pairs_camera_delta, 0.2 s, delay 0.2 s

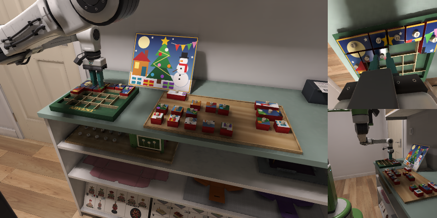R -313 -124 964, -1 85 52, 96 15 -23, 23. Base. Camera 467, 0 -85 -52

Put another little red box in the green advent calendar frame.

position x=+54 y=-10 z=-24 rotation rx=-0.1 ry=-0.3 rz=-0.2 grip=+7 | base forward=+0 left=+0 turn_left=+0.0
